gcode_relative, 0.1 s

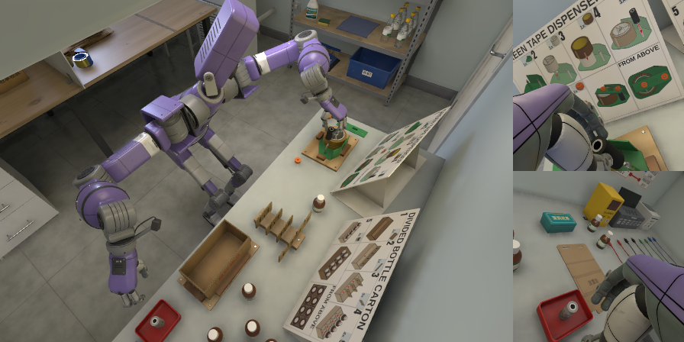R 419 -619 177, 0 0 -100, 57 -82 0, 40, tips 15 20 125, 23 74 125, 6 74 125, -10 40 66. L 548 195 160, 0 0 -100, -99 -17 0, 18, tips 16 -32 123, 23 -64 124, 6 -65 125, -10 -42 56. Base. Camera 794 -569 935, -38 46 -81, 80 60 -3

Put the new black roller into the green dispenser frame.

T2 G91 G1 X0.4 Y0.2 Z-7.0 A0.4 B-1.8 C0.0 S2.8
